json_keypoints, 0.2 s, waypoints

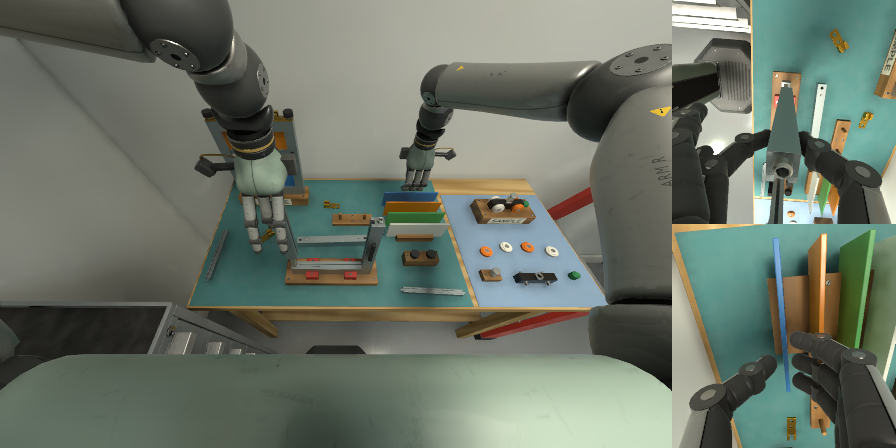R 658 -242 122, -1 0 -100, -100 0 1, 14, tips 0 -16 144, 23 14 146, 0 15 146, -23 15 146. L 398 115 300, -2 0 -100, 100 0 -2, 17, tips 0 18 144, 23 -78 145, 0 -17 145, -23 -78 145. Base. Head 0 55. Camera 128 0 647, 57 0 -82, 0 -100 0
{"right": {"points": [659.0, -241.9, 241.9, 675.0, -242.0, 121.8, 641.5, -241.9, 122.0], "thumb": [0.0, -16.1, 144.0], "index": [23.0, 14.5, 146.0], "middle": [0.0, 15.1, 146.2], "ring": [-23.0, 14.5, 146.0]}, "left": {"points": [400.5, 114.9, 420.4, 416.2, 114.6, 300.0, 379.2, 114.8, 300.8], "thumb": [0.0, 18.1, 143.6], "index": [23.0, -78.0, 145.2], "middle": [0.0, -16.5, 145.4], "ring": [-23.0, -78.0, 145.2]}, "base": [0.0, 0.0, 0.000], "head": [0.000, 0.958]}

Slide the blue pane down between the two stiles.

{"right": {"points": [658.8, -240.9, 233.9, 676.6, -241.2, 113.9, 640.6, -241.1, 114.0], "thumb": [0.0, -18.1, 144.5], "index": [23.0, 15.6, 146.3], "middle": [0.0, 16.5, 146.4], "ring": [-23.0, 15.6, 146.3]}, "left": {"points": [400.1, 115.0, 420.9, 408.5, 114.7, 300.6, 386.1, 114.8, 301.2], "thumb": [0.0, -9.4, 129.9], "index": [23.0, -78.5, 144.7], "middle": [0.0, 24.5, 118.4], "ring": [-23.0, -78.5, 144.7]}, "base": [0.1, 0.0, 0.000]}
